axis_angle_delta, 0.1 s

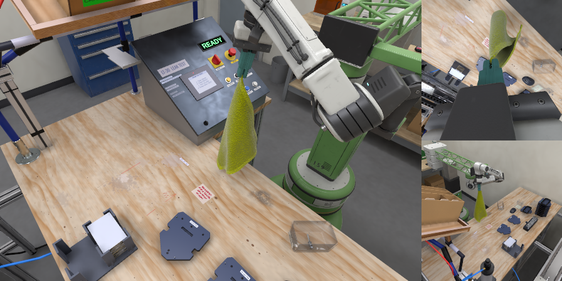R 617 -158 1352, 12 -11 -99, -72 67 -17, 3. Camera 1117 239 1701, -50 -52 -70, -73 69 1

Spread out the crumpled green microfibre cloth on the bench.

position: 0.0 0.0 0.0; rotation: -0.06 -0.42 -0.90 0.1; gripper: 0.0
